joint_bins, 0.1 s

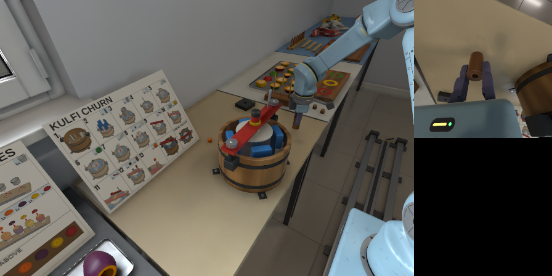R joints 61 43 25 102 -38 48 -65, 435 -360 65, 0 0 -100, -50 86 0, 23. Torso joints 472. Base. Camera 243 393 564, 52 -59 -62, -78 -62 -6

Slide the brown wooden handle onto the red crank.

130 121 135 129 128 138 127 3 128 128 128 128
